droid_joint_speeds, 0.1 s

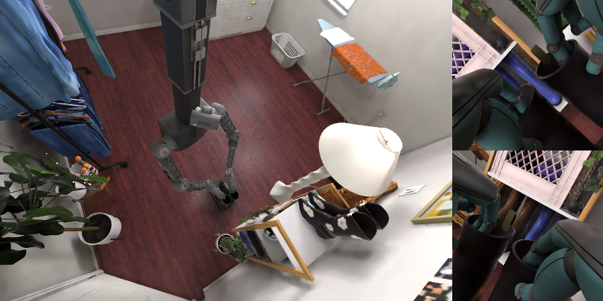R joints 38 8 -109 52 -39 -45 139, 495 11 364, 35 23 -91, 93 7 37, 7, tips 17 38 123, 23 59 125, 5 60 125, -10 43 56. L joints 27 24 -80 59 -59 -25 107, 522 119 360, 39 0 -92, -82 46 -34, 12, tips 15 -30 125, 24 -60 125, 8 -54 128, -11 -43 56. Torso joints 155. Base. Camera 559 -451 2167, -19 41 -89, 69 70 17

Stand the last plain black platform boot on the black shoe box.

[0.00, 0.01, 0.00, 0.02, 0.00, -0.01, 0.00, 0.87, 0.000, 0.000, 0.000, 0.000, 0.000, 0.000, 0.000, 0.000, 0.000, 0.000, 0.000, 0.000, 0.00, 0.00, 0.00, 0.01, 0.00, -0.01, 0.00, 0.73, 0.002, 0.012, -0.005, 0.001, -0.025, 0.000, 0.000, -0.067, -0.004, 0.000, 0.005, 0.025, 0.000, 0.000, 0.000, 0.00]
